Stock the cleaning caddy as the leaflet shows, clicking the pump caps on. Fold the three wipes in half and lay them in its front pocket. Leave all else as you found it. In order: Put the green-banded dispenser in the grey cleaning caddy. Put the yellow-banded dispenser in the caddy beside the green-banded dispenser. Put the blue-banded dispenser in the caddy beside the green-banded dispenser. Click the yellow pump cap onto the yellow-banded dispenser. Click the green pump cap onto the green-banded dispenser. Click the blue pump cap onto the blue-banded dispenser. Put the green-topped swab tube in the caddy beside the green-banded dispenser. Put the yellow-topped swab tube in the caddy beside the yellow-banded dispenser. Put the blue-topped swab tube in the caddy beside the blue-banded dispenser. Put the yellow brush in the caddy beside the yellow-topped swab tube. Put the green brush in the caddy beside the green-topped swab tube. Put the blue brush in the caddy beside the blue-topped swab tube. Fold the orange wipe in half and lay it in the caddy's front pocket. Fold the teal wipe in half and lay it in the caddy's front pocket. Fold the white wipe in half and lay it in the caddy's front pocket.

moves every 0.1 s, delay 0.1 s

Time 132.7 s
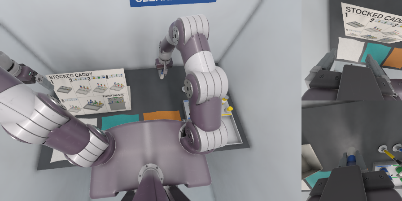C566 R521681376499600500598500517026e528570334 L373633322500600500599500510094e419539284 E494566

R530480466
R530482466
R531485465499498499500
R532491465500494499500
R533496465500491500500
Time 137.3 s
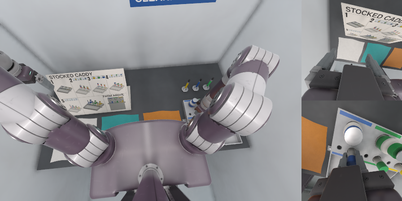C566 R575702317500600500582500558026e569575308 L373633322500600500599500510094e419539285 E494566

R500505499
R500505499
R501504499
R501504499
R500504499
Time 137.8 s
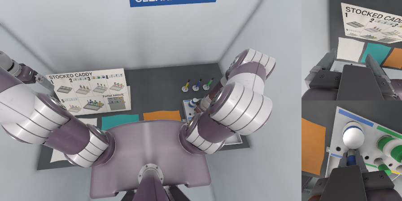C566 R575704317499600500582500558026e570578308 L373633322500600500599500510094e419539285 E494566

R500499499
hold
hold
hold
hold
hold
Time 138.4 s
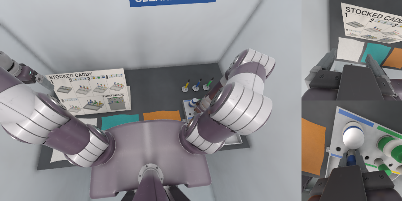C566 R575704317500600500582500558026e569578308 L373633322500600500599500510094e419539285 E494566

R501500499500500500518
hold
hold
hold
hold
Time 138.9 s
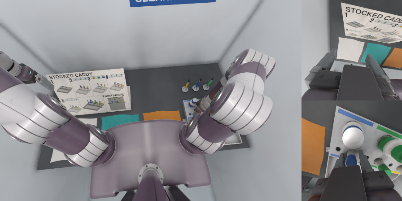C566 R575704317500600500582500558044e570578308 L373633322500600500599500510094e419539285 E494566

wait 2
R500492499
R500483499
R500474499
R500467499
R500462500
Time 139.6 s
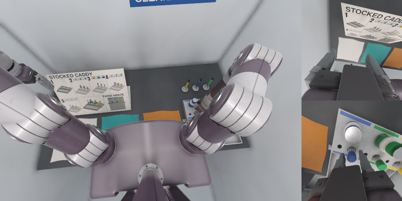C566 R575697317500600500582500558044e569571308 L373633322500600500599500510094e419539285 E494566

R499459502e497461498 Le500500500
R497466508500496500500e493468501 Le500500500
R495477517500491500497
R494486526499487500500
R493491531500484501500
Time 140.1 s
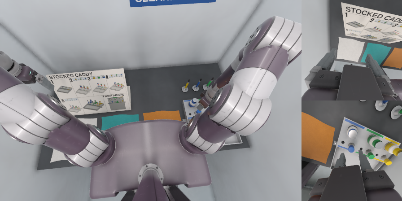C566 R574679321500600501578499563041e566554307 L373633322500600500599500510094e419539285 E494566

R491493533500484501500
R491493533500484500497
R491494533501483500500
R491495533501483501500
R492497532501484501500
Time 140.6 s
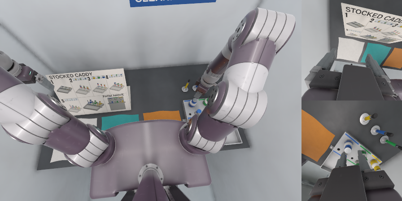C566 R569675339501600500555500584038e559554313 L373633322500600500599500510094e419539285 E494566

R492499533501484501495
R492500533501484500500
R492501532501484500500
R493503530501487501500
R494506525501490501500
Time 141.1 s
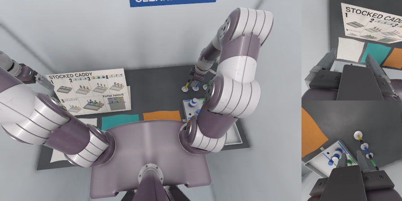C566 R565675357500600500527500596033e556558322 L373633322500600500599500510094e419539284 E494566

R496508519
R498509513
R499506506500500500500
hold
hold
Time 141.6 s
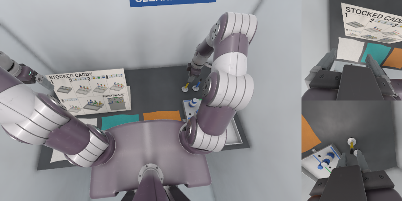C566 R563679367500600499518501598033e555565328 L373633322500600500599500510094e419539284 E494566

R501499499501500500500
hold
hold
R501504499
R501509499500500500497
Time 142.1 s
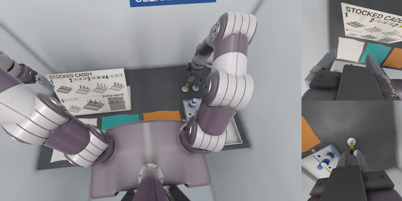C566 R563679367500600500518500598033e555565328 L373633322500600500599500510094e419539284 E494566

R502515499
R503520499
R502524499
R501526499
R500524498
